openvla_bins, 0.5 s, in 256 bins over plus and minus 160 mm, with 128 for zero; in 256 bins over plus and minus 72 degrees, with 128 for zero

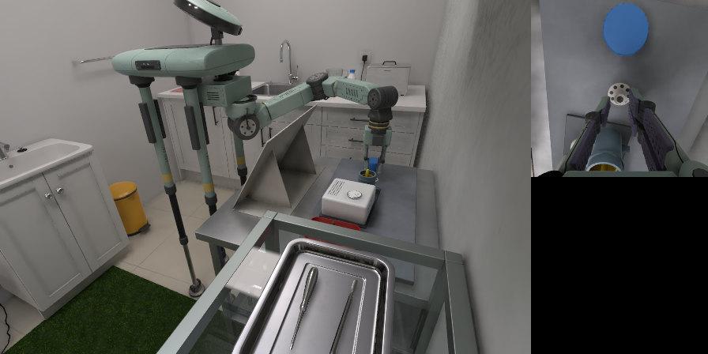R 385 -36 1007, 6 88 48, 96 9 -28, 28. Base. Camera 544, -6 -88 -48

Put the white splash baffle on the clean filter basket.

129 139 134 128 128 128 59 128 128 128
